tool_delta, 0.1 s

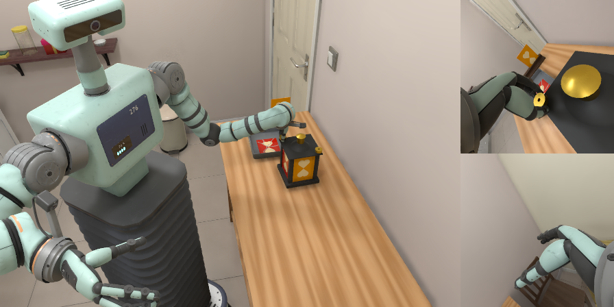R -150 427 269, 90 27 35, 36 0 -93, 81, tips 13 -10 103, 18 89 104, 3 90 105. L 165 832 1106, 0 100 0, -6 0 -100, 22, tips 12 -23 104, 20 -58 105, 6 -57 105. Base. Camera 1008, -4 63 77, 100 6 0

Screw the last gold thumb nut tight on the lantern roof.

R500500500500500500500 L501500499500500531485t501489497i499508498m500506498 B500500500
